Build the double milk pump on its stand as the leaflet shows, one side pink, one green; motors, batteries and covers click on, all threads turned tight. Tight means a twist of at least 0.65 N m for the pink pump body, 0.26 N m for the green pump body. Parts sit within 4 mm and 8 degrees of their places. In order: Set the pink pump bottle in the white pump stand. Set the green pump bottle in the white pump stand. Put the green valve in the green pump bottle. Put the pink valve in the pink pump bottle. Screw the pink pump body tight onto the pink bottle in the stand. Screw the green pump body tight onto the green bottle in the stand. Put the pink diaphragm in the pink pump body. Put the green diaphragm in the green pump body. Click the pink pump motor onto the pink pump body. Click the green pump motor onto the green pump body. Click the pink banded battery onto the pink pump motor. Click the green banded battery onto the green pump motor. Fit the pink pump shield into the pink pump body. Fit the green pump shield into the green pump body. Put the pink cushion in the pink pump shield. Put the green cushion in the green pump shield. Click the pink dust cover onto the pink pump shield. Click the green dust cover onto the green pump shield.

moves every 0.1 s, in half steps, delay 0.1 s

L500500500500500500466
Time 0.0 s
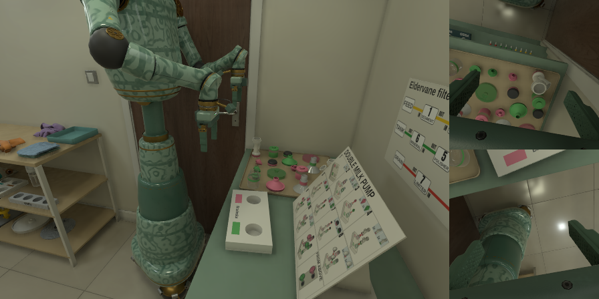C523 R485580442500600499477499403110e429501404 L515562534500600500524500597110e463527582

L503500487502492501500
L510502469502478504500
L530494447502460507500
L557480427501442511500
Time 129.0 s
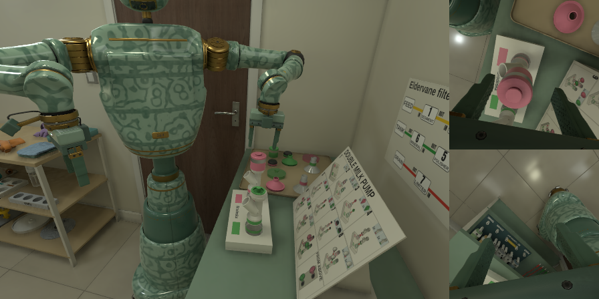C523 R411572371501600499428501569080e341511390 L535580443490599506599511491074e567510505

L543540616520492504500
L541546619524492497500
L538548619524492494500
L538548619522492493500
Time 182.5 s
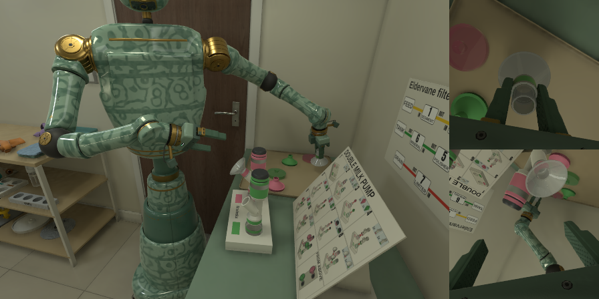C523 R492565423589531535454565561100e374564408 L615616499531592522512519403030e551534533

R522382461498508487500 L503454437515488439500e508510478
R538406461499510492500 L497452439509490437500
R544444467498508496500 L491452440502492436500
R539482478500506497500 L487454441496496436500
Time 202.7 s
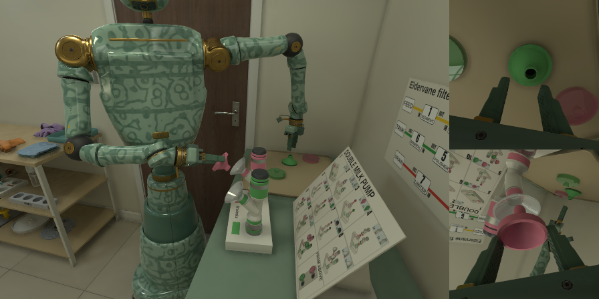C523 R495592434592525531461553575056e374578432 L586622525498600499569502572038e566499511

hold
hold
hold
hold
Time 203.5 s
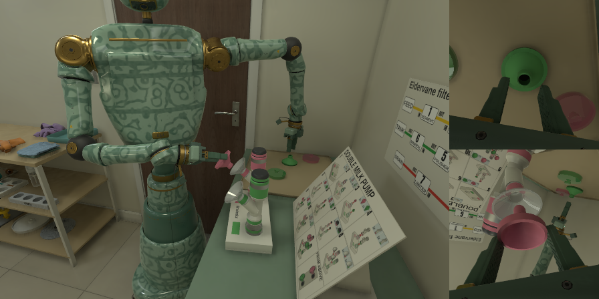C523 R499590436592524531461554575056e377579432 L586623526498600499569502573038e566500511

R519496506
R516500503
R513508500
R514512499
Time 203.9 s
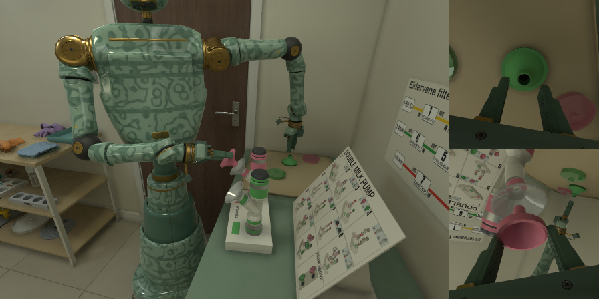C523 R503591437592524531461554575056e381578433 L586623526498600499569502573038e566500511

R517514499
R517514499
R515514497498502499500
R515514497
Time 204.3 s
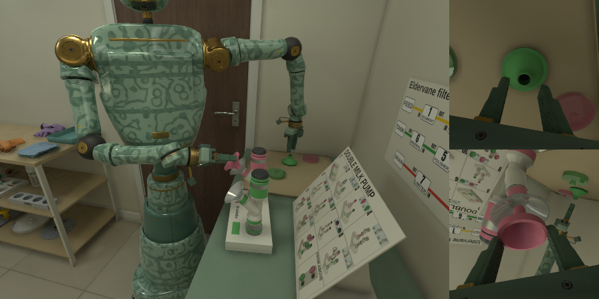C523 R506594436592523530462554575056e385578434 L586623526498600499569502573038e566500511

R517514499500500500500
R517512499
R510508498
hold
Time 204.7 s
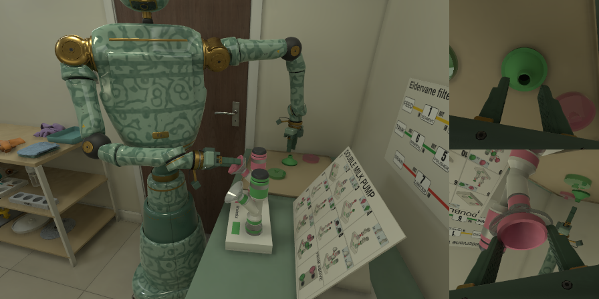C523 R510596436592523530462554575056e389578434 L586623526498600499569502573038e566500511

hold
hold
hold
hold
L500522500500500497500
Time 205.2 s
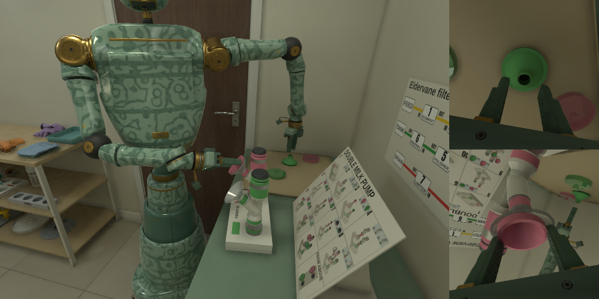C523 R510596436592523530462554575056e389578434 L586623526498600499569502573038e566500511

L501542498
L501546498
R500500500 L503538500498500499500
L500522500
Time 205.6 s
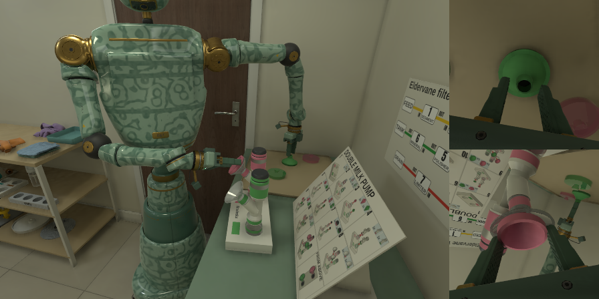C523 R510596436592523530462554575056e389578434 L587631526499600499569501573038e566508514

hold
hold
R500500500500500500538 L500498500501500498475
hold
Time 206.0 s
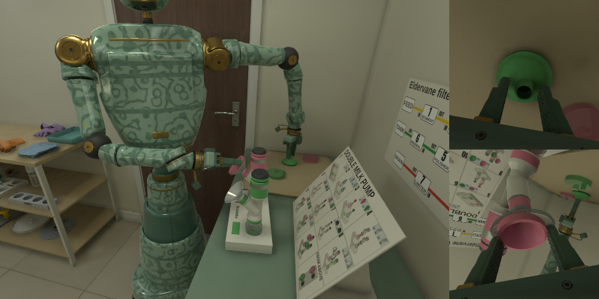C523 R510596436592523530462554575056e389578434 L587633526500600499569501573038e565509515

hold
hold
R497498500
R487496497 L500500500500500500492
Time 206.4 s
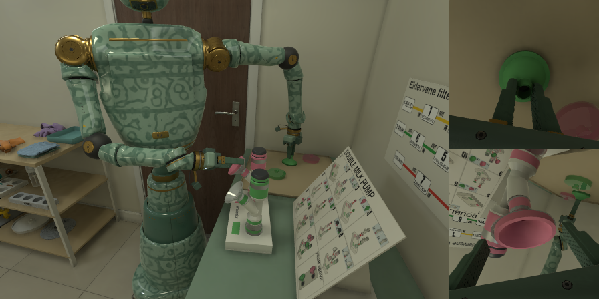C523 R510596436592523530462554575094e388578434 L587633526500600499569500573019e565509515

R474492491496498499500 L500496500
R459478483480490493500 L500486500
R451460477460482485500 L498472496496500502500
R457436464434476478500 L490448478485500508500
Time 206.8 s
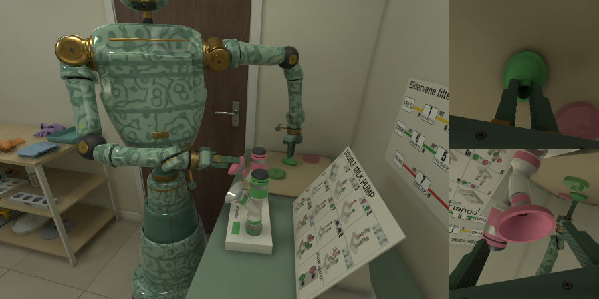C523 R503593433592524532460563567094e381577430 L587631526500600499569501573016e566506514

R472416453416472473500 L479426453472500518500
R490400447406476472500 L466416426460500526500
R504392443404482471500e509462440 L454414403452500532500
R514384444405484469500e521458444 L445414392447504534500
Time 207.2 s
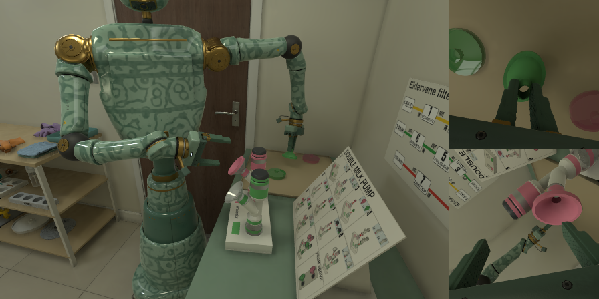C523 R499574423591527533469595508094e379570416 L582616514487596476567526569015e566494510

R522382450408486469500 L440416388447508534500
R528394464414484471500 L437418389447510534507
R531414482424484475500 L433420390447512534500
R527450499445486482500 L432420392447516534500
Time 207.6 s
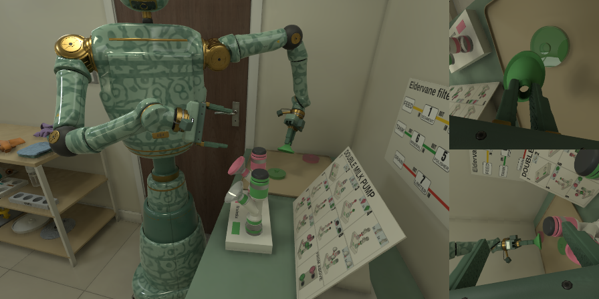C523 R504551413593526526492583444094e386560405 L569598490464576445560564548015e565488510

R521480513466488487500 L430420393447520534500
R509496511485494493500 L428422394447522531500
R503500503 L426422395448524530500
L427422398451528527500
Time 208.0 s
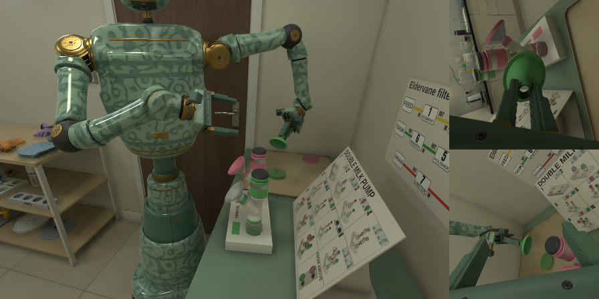C523 R507547415593525527503568427094e389558405 L555581468441541430547587511016e565490511

L427424401451530524500
R499500502 L426426402449532522500
L427428404451532521500
L430432403452534517500
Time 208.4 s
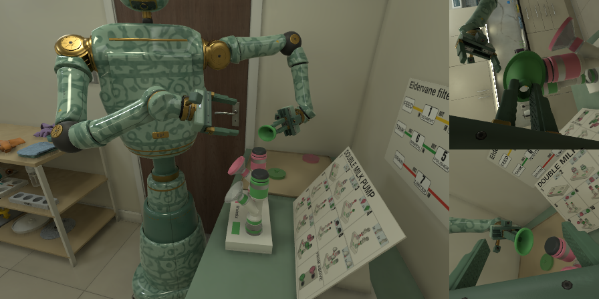C523 R507547415593525527503568427094e389558405 L539565446422505438530590469016e566501512

L431438405453536512500
L437448407455534509500
L449460415461530506500
L471478436473522504500
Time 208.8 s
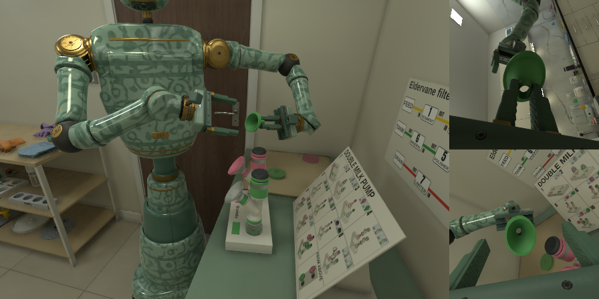C523 R507547415593525527503569427094e389559405 L526553427410480462510576436016e565526505

L490496460483512501500
L498502480
L500502494497502500500
hold
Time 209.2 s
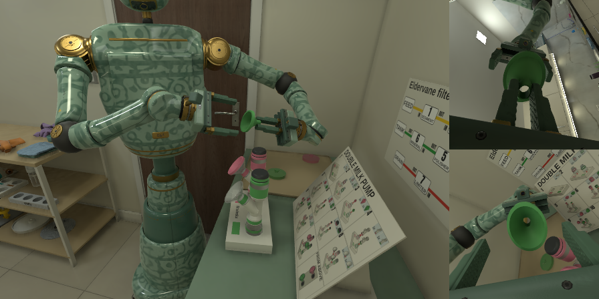C523 R507547415593525527503569427094e389558405 L523551419407475472504569427016e563534499

hold
R522510505499498502490
R542520512
R546520513
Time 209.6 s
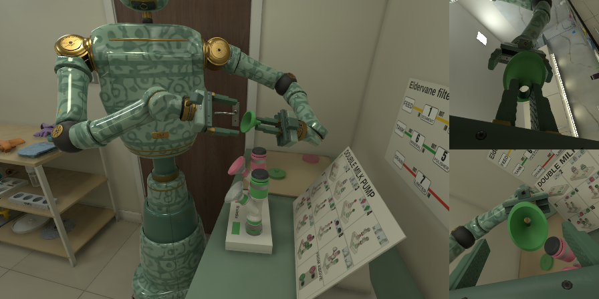C523 R510548415593525527503568427084e393558406 L523551419407475473503568427016e563534499

R536516510498500499500
R519508506
R506502502500500500500
hold
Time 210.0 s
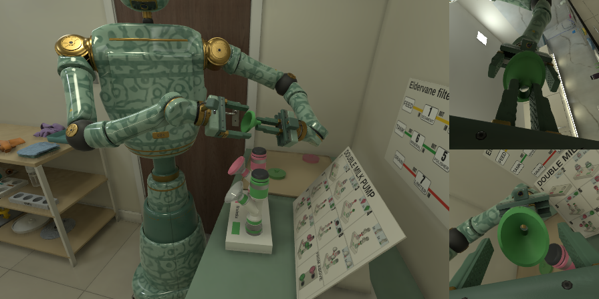C523 R517551417593525528504568427084e397558408 L523551419407475473503568427016e563534499

hold
R497498500500500500468
hold
hold
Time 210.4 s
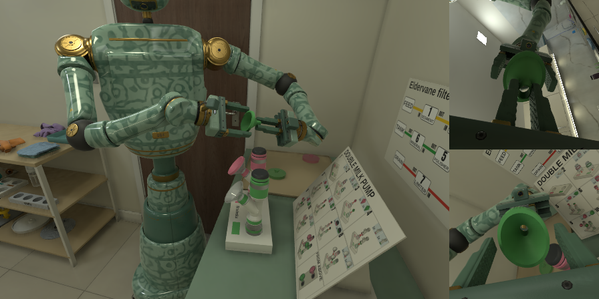C523 R517551417593525528504568427059e397558408 L523551419407475473503568427016e563534499

R500500500
hold
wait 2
L499498502500500500527
hold
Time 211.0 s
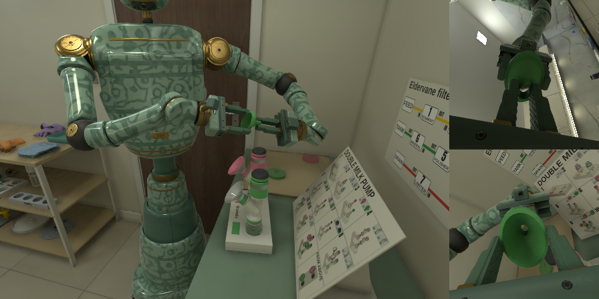C523 R517551417593525528504568427056e397558408 L523551419407476473503568427015e563534499

hold
R499498502500500500505
L506500502
L520504507
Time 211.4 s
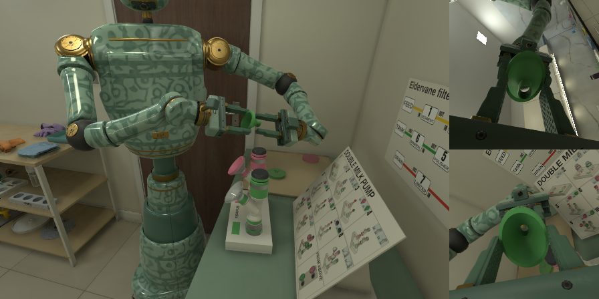C523 R517551417593525528503568427057e397558408 L524551419407475473503568427042e563534499

R497508495497500503500 L538500514504496511500
R490524487495498509500 L553490521511492530500
R478546471490500518500 L562486529517488548500
R462570452484506528500 L566486533518488560500
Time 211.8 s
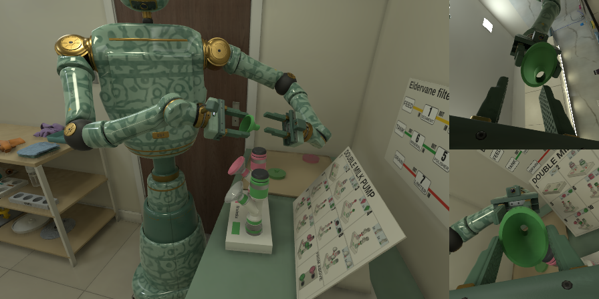C523 R515557414591532527499565424056e395557406 L535550424415460466493573432042e562534502

R449584436479512534500 L568490534515490565500
R442584427477518536500 L570494536512494566500
R441584431479520534500 L568500540508496567500
R444586442479520527500e468514504 L569506543505498568500
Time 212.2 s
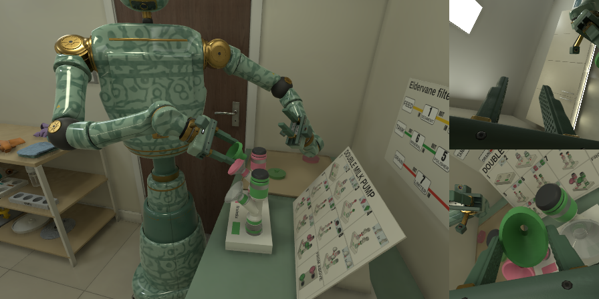C523 R503575399581557510475550417056e388555401 L550549432444430457462569438042e559540506

R457576461483516520500 L567510544501500569500
R474560481488512514500 L566514546497502568500
R488536495492508509500 L563520549493504567500
L562524550488504566500
